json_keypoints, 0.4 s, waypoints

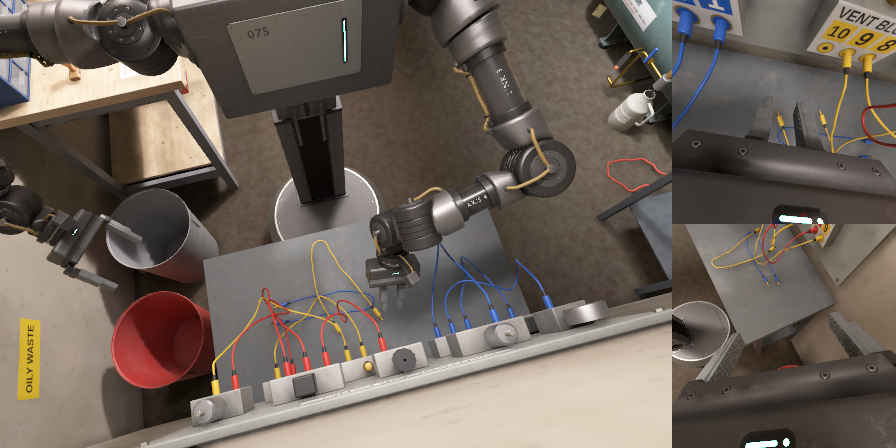R 343 -462 289, 45 59 -67, 89 -29 34, 110. L 545 83 160, 63 -11 -77, -8 -99 8, 26. Base. Camera 649 -33 1078, -33 4 -94, 22 97 -4
{"right": {"points": [289.2, -531.8, 370.3, 285.1, -442.4, 267.3, 401.1, -480.7, 311.4]}, "left": {"points": [469.3, 97.0, 252.1, 542.7, 60.4, 161.5, 546.7, 106.5, 157.9]}, "base": [0.0, 0.0, 0.000]}

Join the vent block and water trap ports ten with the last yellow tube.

{"right": {"points": [288.7, -531.5, 370.5, 284.8, -442.0, 267.6, 400.8, -480.3, 311.8]}, "left": {"points": [432.9, 35.6, 139.0, 513.0, 28.1, 46.9, 504.0, 73.7, 47.1]}, "base": [0.1, 0.0, 0.000]}
